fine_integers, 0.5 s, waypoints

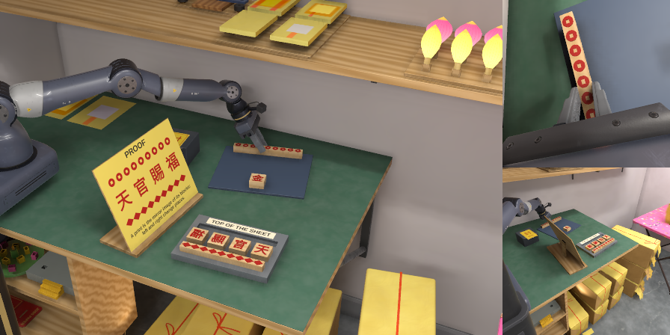R 579 -591 36, 12 -49 -86, -97 -24 0, 21. Base. Camera -1033 -1312 1109, 76 36 -55, 43 -90 0
57916,-59133,3597,21734,-16974,5862,2126,0,0,0

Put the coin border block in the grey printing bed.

56231,-60499,7987,21726,-16971,5876,1225,-40,2,-1
